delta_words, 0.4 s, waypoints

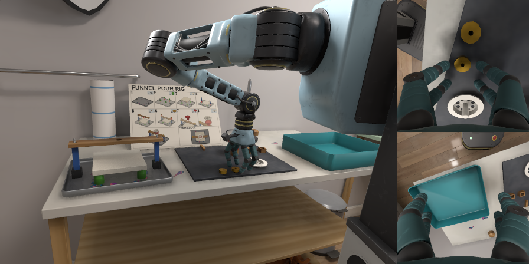R 574 49 847, 0 100 0, -100 0 -3, 112, tips 19 -66 131, 19 66 131, -19 66 131, -19 -66 131. L 160 307 729, 0 100 0, -59 0 81, 41, tips 18 29 131, 19 -29 131, -19 -29 131, -19 28 131. Base. Camera 338, 1 26 97, 100 -6 0

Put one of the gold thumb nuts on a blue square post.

R right 0 L down 6 tipaway 0 close 3t500498500i500501500m500503499r500499500 B500500500
